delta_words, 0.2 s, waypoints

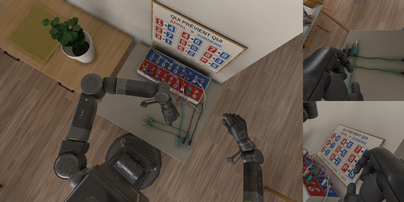R 362 853 55, -35 60 72, -27 -80 54, 10, tips 17 29 106, 18 65 108, 6 43 74, -10 41 66, -21 39 60. L 91 942 62, 8 100 3, -37 0 93, 11, tips 17 -28 106, 18 -66 108, 6 -44 74, -10 -40 66, -22 -39 60. Base. Camera 1050, 0 99 15, 100 0 0

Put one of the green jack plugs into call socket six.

R right 0 tipaway 0 open 1t500500500i499500500m500500500r500500500l499500500 L left 16 down 13 near 8 tipnear 2 cw 10 tipleft 8 close 1t500500500i500500501m500500500r500500500l500500500 B500500500
